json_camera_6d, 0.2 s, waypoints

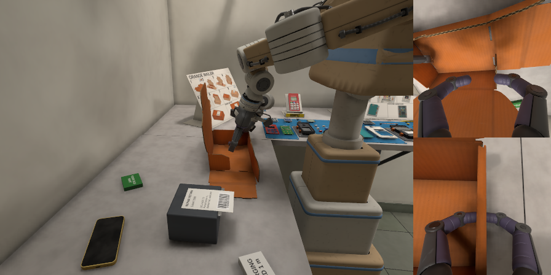R 95 27 1003, -58 72 38, 10 -40 91, 4, tips 0 -13 129, 0 7 130. L 86 25 775, -26 79 55, -24 50 -83, 36, tips 0 27 131, 0 -25 131. Base. Camera 412, -1 -93 -38
{"right": {"position": [0.095, 0.027, 1.003], "rotation": [-0.811, -0.565, -0.154, 0.102, -0.395, 0.913], "gripper": 0.004, "thumb": [0.000, -0.013, 0.129], "index": [0.000, 0.007, 0.130]}, "left": {"position": [0.086, 0.025, 0.775], "rotation": [0.936, 0.347, -0.065, -0.243, 0.501, -0.831], "gripper": 0.036, "thumb": [0.000, 0.027, 0.131], "index": [0.000, -0.025, 0.131]}, "base": [0.000, 0.000, 0.000]}

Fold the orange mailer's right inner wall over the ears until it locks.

{"right": {"position": [0.096, 0.029, 1.004], "rotation": [-0.802, -0.576, -0.158, 0.105, -0.396, 0.912], "gripper": 0.000, "thumb": [0.000, 0.000, 0.121], "index": [0.000, -0.014, 0.115]}, "left": {"position": [0.074, 0.032, 0.769], "rotation": [0.944, 0.330, -0.014, -0.177, 0.472, -0.864], "gripper": 0.037, "thumb": [0.000, 0.027, 0.130], "index": [0.000, -0.027, 0.131]}, "base": [0.000, 0.000, 0.000]}
